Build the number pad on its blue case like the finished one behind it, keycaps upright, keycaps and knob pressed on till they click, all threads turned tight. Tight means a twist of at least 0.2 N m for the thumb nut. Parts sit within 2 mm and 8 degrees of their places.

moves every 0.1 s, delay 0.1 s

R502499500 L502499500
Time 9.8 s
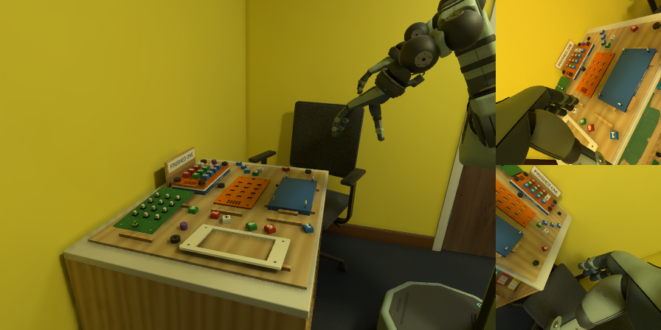C520 R608522502500600501418499557080t513490603i518589604m503590605r489590602e685466519 L566540416500600499582499443081t513510603i518411604m503411605r489410602e626467439

B500502498
B500508492
R501500500 B499517483
B499526474
L499501497 B499533466
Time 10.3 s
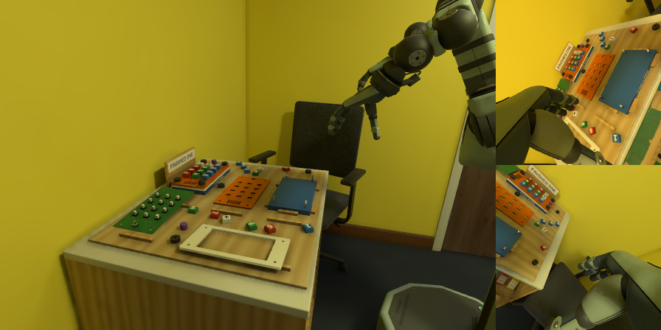C520 R608522501500600500420500560080t513490603i518589604m503590605r489590602e685466517 L563540417500600499580499440081t513510603i518411604m503411605r489410602e624467437

B500540459
B500546453
B500552447
B500556443
B501560439
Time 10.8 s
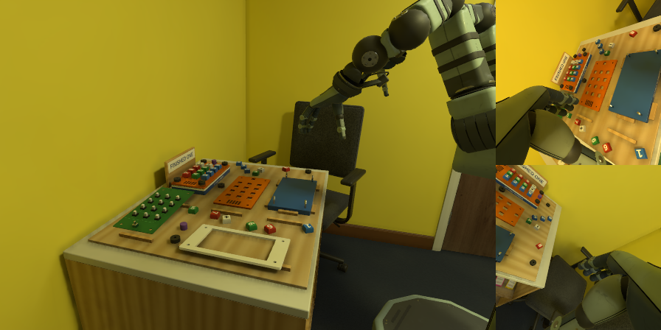C520 R603522496500600501432500573080t513490603i518589604m503590605r489590602e682466500 L544540421500600499568499427081t513510603i518411604m503411605r489410602e609467431

B501562437
B501563435
B501563435
B501563436
B501560439
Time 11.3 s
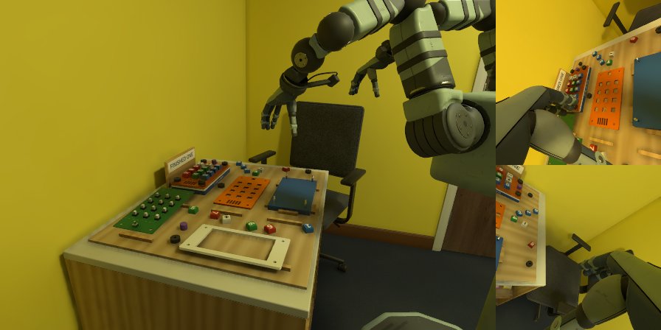C520 R595522491500600501451499587080t513490603i518589604m503590605r489590602e673466476 L519541432500600499549499413081t513510603i518411604m503410605r489410602e585467427

B500556442
B500552447
B500547452
B500541458
B499534465
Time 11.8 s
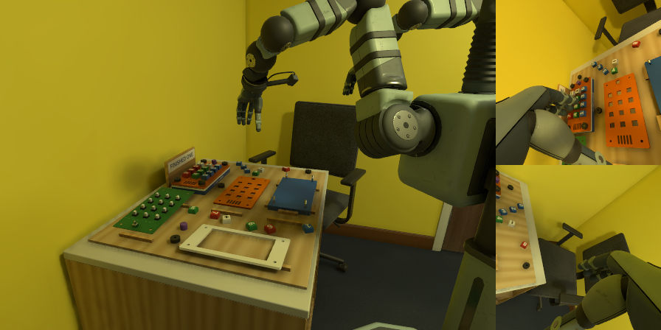C520 R587522488500600501470499595080t513490603i518589604m503590605r489590602e660466457 L501541446500600499530499405081t513510603i518411604m503411605r489410602e564467428

B499527473
B500519481
B500510490
hold
hold
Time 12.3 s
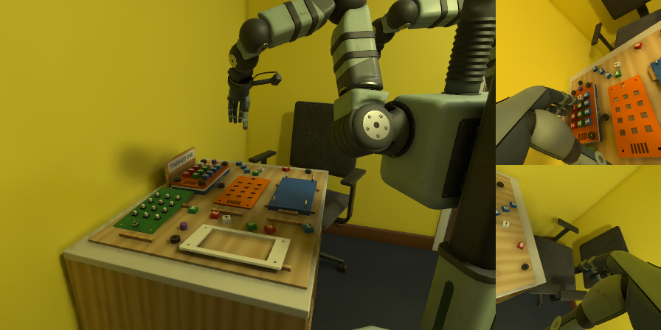C520 R584522488501600501477500597080t513490603i518589604m503590605r489590602e653466450 L495541452500600499523499403081t513510603i518411604m503411605r489410602e555467429

hold
hold
hold
hold
hold
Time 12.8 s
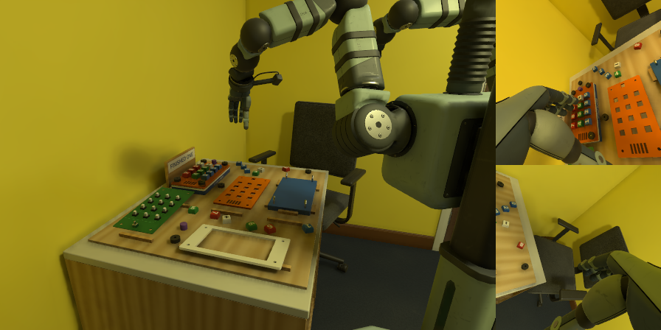C520 R584522488500600501477499597080t513490603i518589604m503590605r489590602e653466450 L495541452500600499523499403081t513510603i518411604m503411605r489410602e555467429

hold
hold
Li499500500m500504500r500501500
Li498500500m500524497r500515501
Li496500500m501545480r500540492
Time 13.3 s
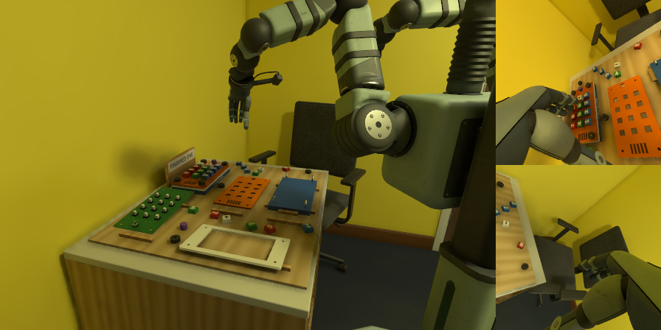C520 R584522488500600501477499597080t513490603i518589604m503590605r489590602e653466450 L496541452500600499523499403081t513510603i517411604m503413605r489411602e555467429

Li496500500m501544466r502553468
Lm501526463r502538454
Lm500509477r502515464
Lm501502490
Lm501501496r500500495
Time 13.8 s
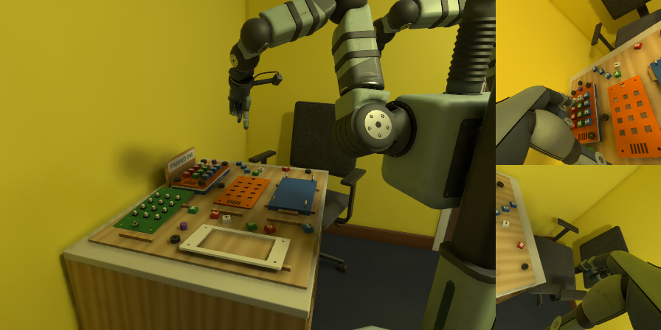C520 R584522488500600501477499597080t513490603i518589604m503590605r489590602e653466450 L495541452500600499523499403060t513511603i513412604m505463565r491466558e555467429

R503500500 L501500498t500499500i500502500r500500498
R513508504 L500508489500502500500t500496501i500505501
R527517510500501500500 L500519478499504500500t500492501i500505501
R539524516 L500527469499506500500t500492501i500503500
R546529519500502500500 L500532463499509500500i500500499
